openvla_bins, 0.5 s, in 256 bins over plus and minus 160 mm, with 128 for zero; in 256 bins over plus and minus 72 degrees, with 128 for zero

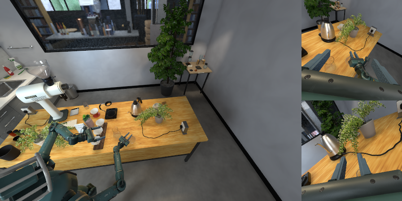R -233 380 1241, 51 -52 69, 81 56 -18, 30. L -440 283 988, 72 -8 69, 60 57 -56, 110. Base. Camera 1274, 0 -71 -70

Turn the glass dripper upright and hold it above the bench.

130 137 141 115 134 110 140 128 128 128 128 128 128 255 128 128 128
